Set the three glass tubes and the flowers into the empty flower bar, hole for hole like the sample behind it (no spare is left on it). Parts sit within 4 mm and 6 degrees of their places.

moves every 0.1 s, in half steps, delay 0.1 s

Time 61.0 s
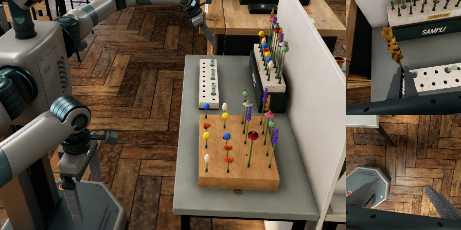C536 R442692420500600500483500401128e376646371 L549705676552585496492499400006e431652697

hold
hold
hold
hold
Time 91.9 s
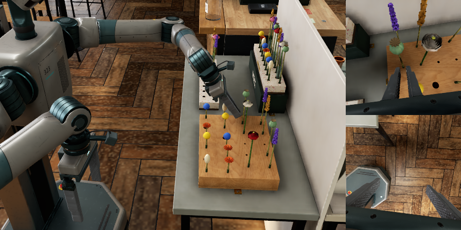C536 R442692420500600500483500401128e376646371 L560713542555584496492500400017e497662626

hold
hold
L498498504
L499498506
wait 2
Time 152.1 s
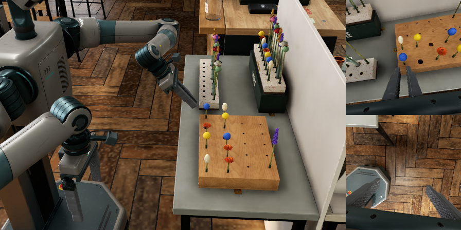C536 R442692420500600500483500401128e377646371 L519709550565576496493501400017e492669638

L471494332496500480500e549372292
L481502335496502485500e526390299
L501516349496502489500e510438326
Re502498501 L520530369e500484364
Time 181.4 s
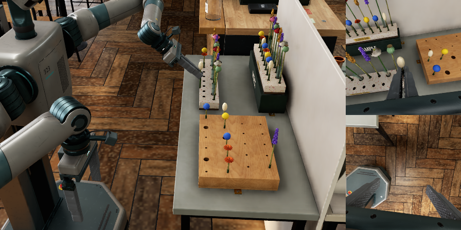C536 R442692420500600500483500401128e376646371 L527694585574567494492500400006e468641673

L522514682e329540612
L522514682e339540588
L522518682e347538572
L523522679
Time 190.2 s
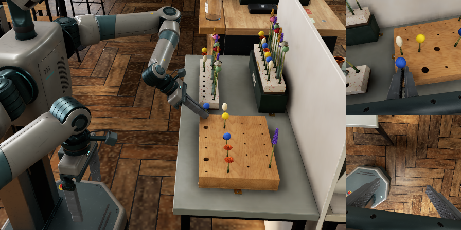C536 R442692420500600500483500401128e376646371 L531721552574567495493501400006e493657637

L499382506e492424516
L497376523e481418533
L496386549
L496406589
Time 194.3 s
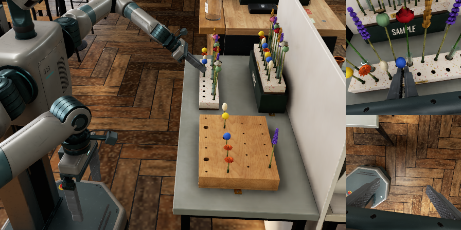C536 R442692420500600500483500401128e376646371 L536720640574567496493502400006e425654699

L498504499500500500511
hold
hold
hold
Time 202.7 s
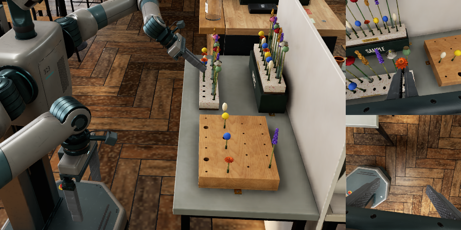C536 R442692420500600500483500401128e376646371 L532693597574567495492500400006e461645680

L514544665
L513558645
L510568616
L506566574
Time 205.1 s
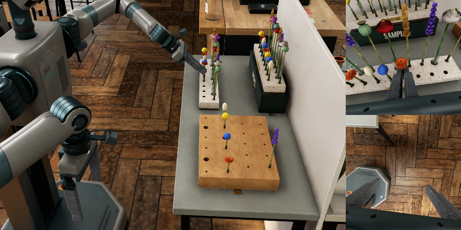C536 R442692420500600500483500401128e376646371 L535717629574567494493500400006e432655697

L498520499
L498510499
L498502499500500500511
hold
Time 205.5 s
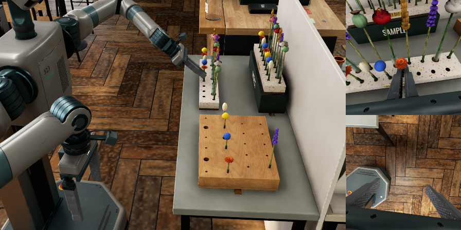C536 R442692420500600500483500401128e376646371 L535720629574567494493500400006e432656697

hold
hold
hold
hold
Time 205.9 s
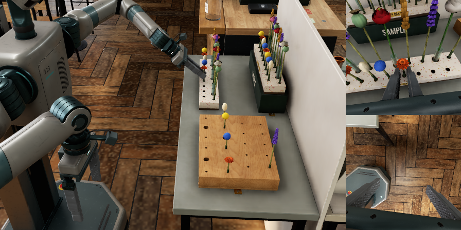C536 R442692420500600500483500401128e376646371 L535720629574567494493500400017e432656697

hold
L479490503
L460482500
L447474490
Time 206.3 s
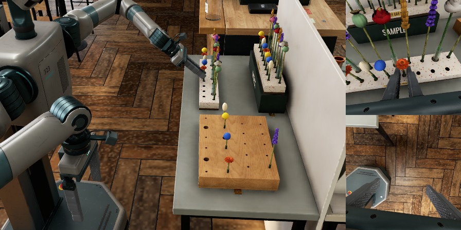C536 R442692420500600500483500401128e376646371 L534720629574567494493500400017e432656697

L449470468
L460470427
L475472387e596496463
L489474354e643494436
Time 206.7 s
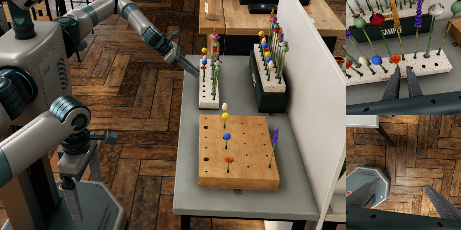C536 R442692420500600500483500401128e376646371 L526716622574567494493500400017e430655698

L501476340e668494411
L506478334e678498387
L507480332e675500372
L510482331e666496357
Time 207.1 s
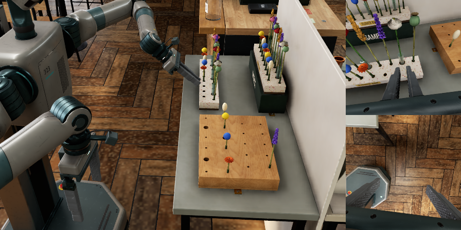C536 R442692420500600500483500401128e377646371 L527712597574567495493500400017e454655685

L510484331e654500342
L515486329e639498335
L519490331e621502326
L525494332e604504326
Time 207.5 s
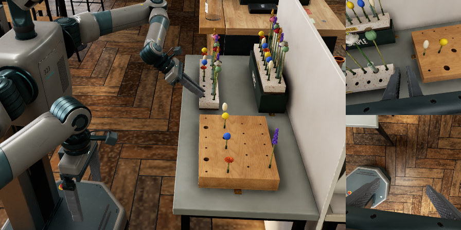C536 R442692420500600500483500401128e377646371 L529710570574567495493500400017e479654662

L529500336e586504330
L537508353
L540516377
L542522416
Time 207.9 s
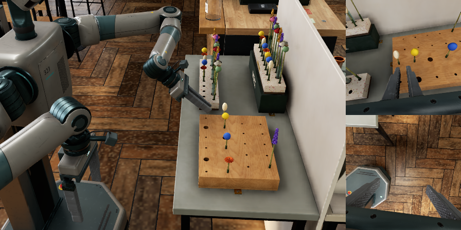C536 R442692420500600500483500401128e376647371 L534711545574567495493500400017e494655634

L537526451
L525520481
hold
hold
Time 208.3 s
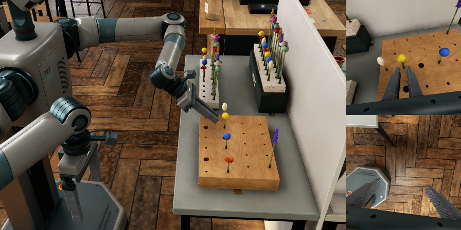C536 R442692420500600500483500401128e377647371 L540714536574567495493500400017e498658624

hold
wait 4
L500498504
hold
hold
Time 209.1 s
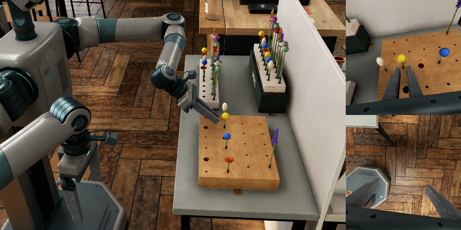C536 R442692420500600500483500401128e376647371 L540715536574567495493500400017e498658624

hold
hold
L513514500
L530530499e500514496
L540538500
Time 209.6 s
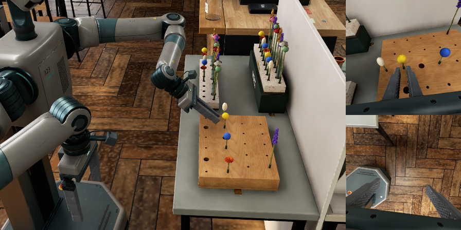C536 R442692420500600500483500401128e377647371 L540715536574567495493500400017e498659624

L538536499
L527526500
L515514501
L506506501
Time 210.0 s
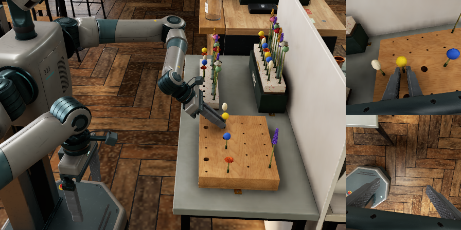C536 R442692420500600500483500401128e376646371 L547721536574567495493500400017e498661623

hold
hold
L499498502500500500490
hold
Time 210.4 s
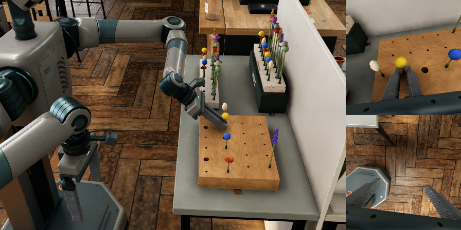C536 R442692420500600500483500401128e376646371 L548722536574567495493500400017e498662623

L499498502
hold
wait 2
L499472502
L498442504e502464501
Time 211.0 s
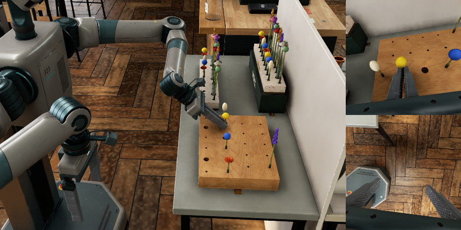C536 R442692420500600500483500401128e376646371 L548722536574567495493500400006e498662623

L498404504e502440505
Re500496500 L494382508e500426509
L481382529e492430530
L466394559e481434557
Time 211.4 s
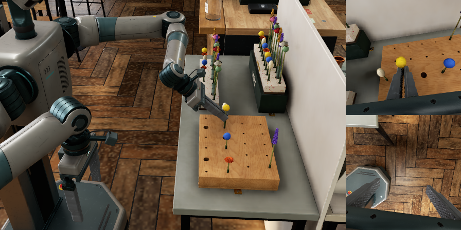C536 R442692420500600500483500401128e376646371 L548710536574567495493500400006e498655624

L450418598
L438440630
L436464653
L438482666e412494662
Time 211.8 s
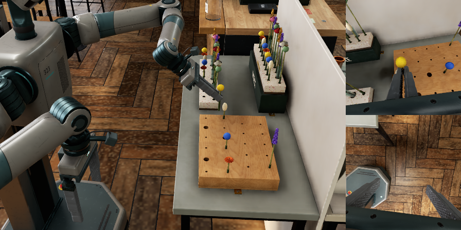C536 R442692420500600500483500401128e376646371 L541696548575566494493500400006e493646637

L448498673e394504666
L460508676e375512668
Re504504500 L472518678e361522661
L483524679e347526648
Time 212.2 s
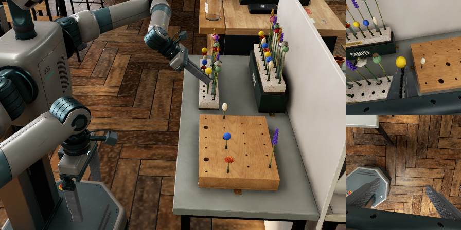C536 R442692420500600500483500401128e376646371 L533694575575566494492500400006e478646663

L498530677e338526634
L507534671e344526613
L512544648e365526583
L513552618e401520556
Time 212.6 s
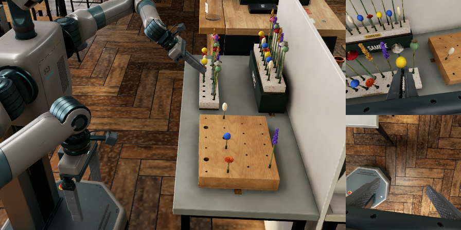C536 R442692420500600500483500401128e376647371 L532699603574567494493500400006e453650686

L509558576
L506556538
L499540515
hold
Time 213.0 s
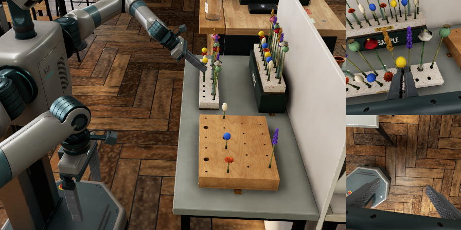C536 R442692420500600500483500401128e376646371 L534707618574567494492500400006e440653693

hold
L498500499
hold
hold
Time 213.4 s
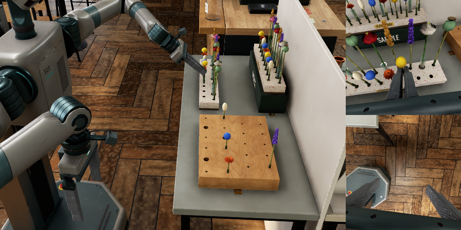C536 R442692420500600500483500401128e377646371 L534710618574567495493500400006e439654694

hold
hold
L498498499
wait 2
L498506499503500499500
L499516497
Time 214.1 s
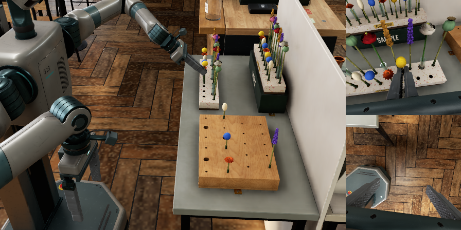C536 R442692420500600500483500401128e376646371 L534710618574567495493500400006e440654693

L499530497
L498538499
L497544501
L497542501
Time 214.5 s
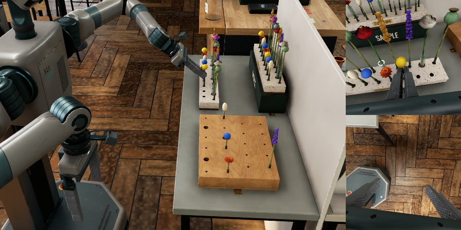C536 R442692420500600500483500401128e376646371 L534714618574567495493501400006e441655693

L498534499
L500522500
hold
L497504501500500500511
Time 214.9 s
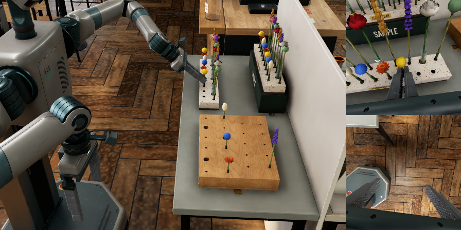C536 R442692420500600500483500401128e376646371 L534721618575566495493501400006e442657692

L497500501
hold
hold
hold
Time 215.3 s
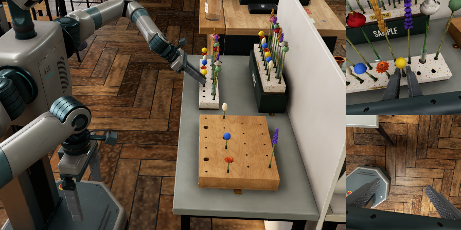C536 R442692420500600500483500401128e376646371 L534721618575567495493501400017e442657692

hold
L479488501
L460480500
L449474486
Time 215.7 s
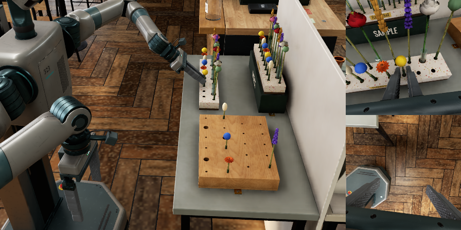C536 R442692420500600500483500401128e376646371 L533720618574567495493501400017e442657692

L451474465
L466476421e565498467
L477478379e617500435
L488480347
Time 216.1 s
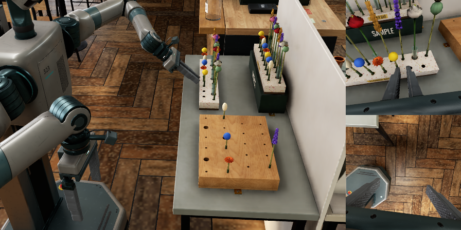C536 R442692420500600500483500401128e376646371 L526717611575566495493501400017e442657692

L494480332
L498478327
L499478326e659506335
L500478324e646498326
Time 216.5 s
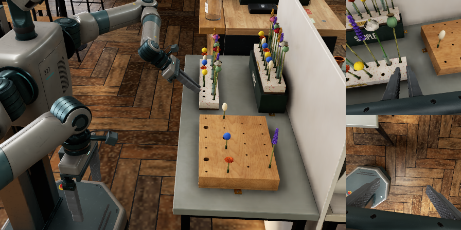C536 R442692420500600500483500401128e377647371 L525714585575567496493501400017e467658675

L502476325498500499500e627496319
L504478324e609498315
L506478325e591498315
L509482324e574498313
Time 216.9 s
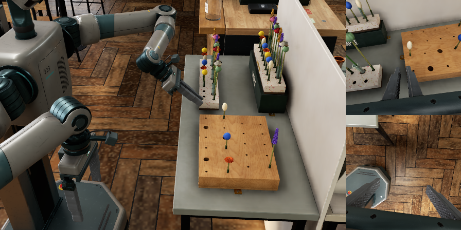C536 R442692420500600500483500401128e376646371 L526710557575566495493501400017e489658647

L511484325e557502316
L517490325e542500320
L523500331e528506331
L534512345e515514351
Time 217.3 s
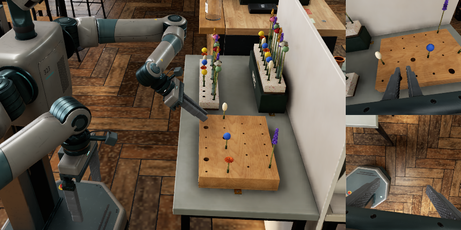C536 R442692420500600500483500401128e376646371 L529709528574567496493501400017e499657617

L541522366e506516378
L545530408
L541532449
L530524479
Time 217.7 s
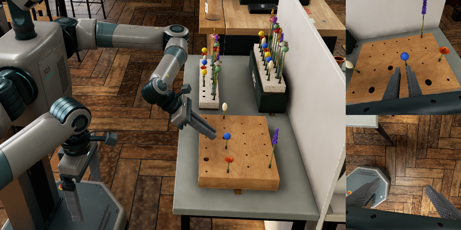C536 R442692420500600500483500401128e377646371 L535712508574567496494501400017e501659595

hold
hold
hold
hold
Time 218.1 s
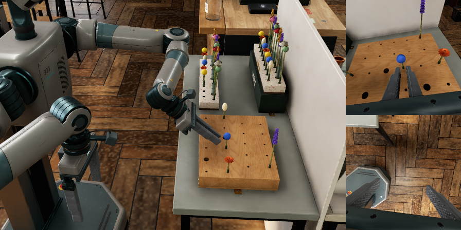C536 R442692420500600500483500401128e377646371 L538715506575566495493501400017e501661593

hold
hold
L497498505
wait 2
L498498504
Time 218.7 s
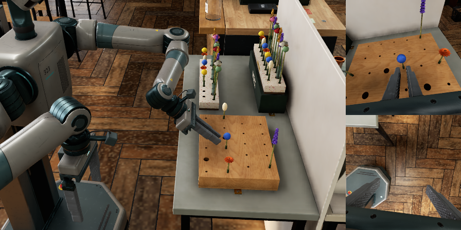C536 R442692420500600500483500401128e377646371 L538715506575566495493501400017e501661593

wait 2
L515514501
L531528500
L542538501
L540536500
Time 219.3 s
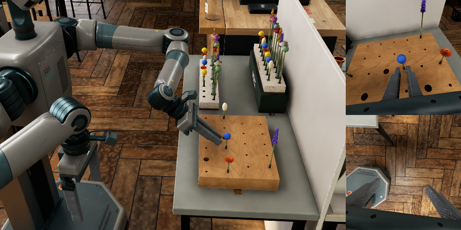C536 R442692420500600500483500401128e377646371 L540717506575566495493501400017e501662593

L529524501
L517512502
L508504502
hold
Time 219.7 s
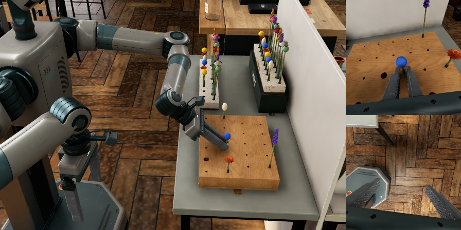C536 R442692420500600500483500401128e377646371 L545721506575566495493501400017e501665593

hold
L497498501499500502490
L497498501
hold
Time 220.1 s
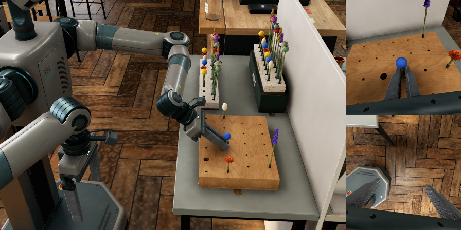C536 R442692420500600500483500401128e376646371 L546722506575567495493501400007e501666594

hold
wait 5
L497498501
hold
hold
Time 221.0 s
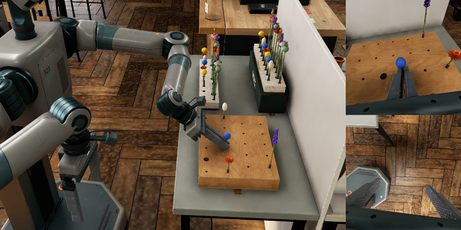C536 R442692420500600500483500401128e377646371 L546722506574567495493501400006e501666594

L497474501e502484501
L496448503e504466502
L496412503e505442503
L496390507
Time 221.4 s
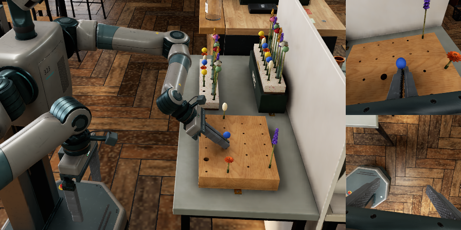C536 R442692420500600500483500401128e376646371 L546719506574567495493500400006e501664594

L495388524
L492398547
L486422587e497452583
L482442623e491462618
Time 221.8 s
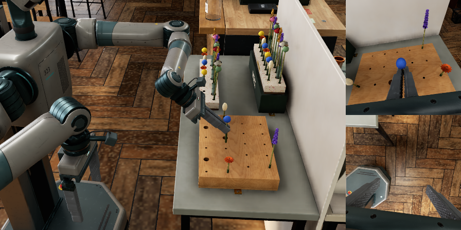C536 R442692420500600500483500401128e377647371 L545703508574567495493500400005e501654597

L476464649e482476645
L470480661e472490656
L465494666e462498659
L465500666e451506663
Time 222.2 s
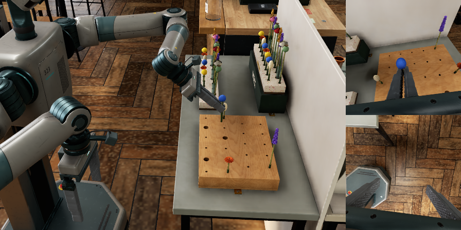C536 R442692420500600500483500401128e377647371 L542695529574567495492500400006e499649618

L463504667e438506661
L461504666e426508664
L461506666e412504660
L463506667e397506659
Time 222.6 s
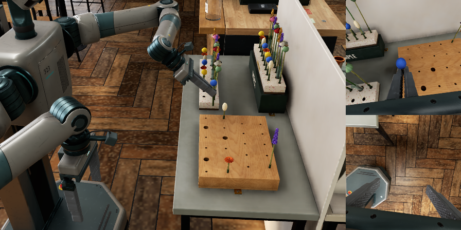C536 R442692420500600500483500401128e376646371 L537696555574567494492500400006e490649644

L470510666e384512659
L479516666500500500500e365514652
L491524663e360516639
L501534657e361516619
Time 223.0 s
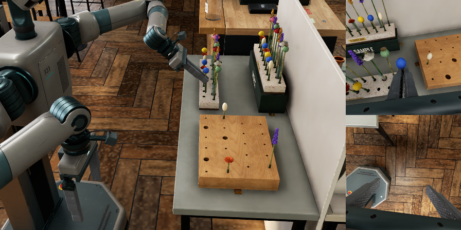C536 R442692420500600500483500401128e376646371 L532697581574567495492500400006e473651669

L507542631
L509548600
L506552561
L502550532
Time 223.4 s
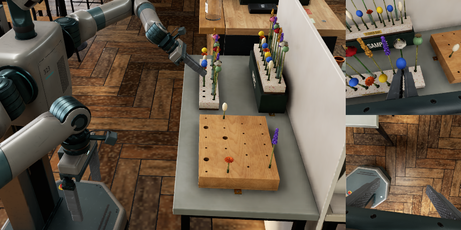C536 R442692420500600500483500401128e376646371 L533703603574567494492500400006e453654686

L500536513
hold
hold
hold
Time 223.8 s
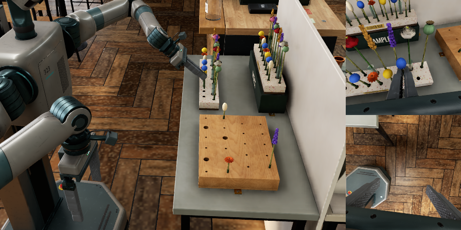C536 R442692420500600500483500401128e377646371 L533710607574567495492500400006e449656688

L498498499
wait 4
L499498497
hold
hold
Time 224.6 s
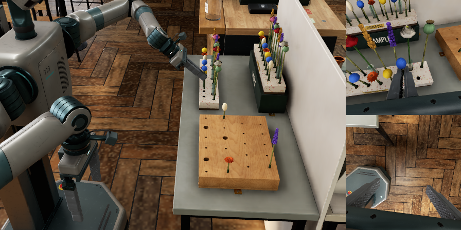C536 R442692420500600500483500401128e377646371 L533710607574567495493500400005e450656688

hold
hold
L499506502
L498516504
L498530504502500501500
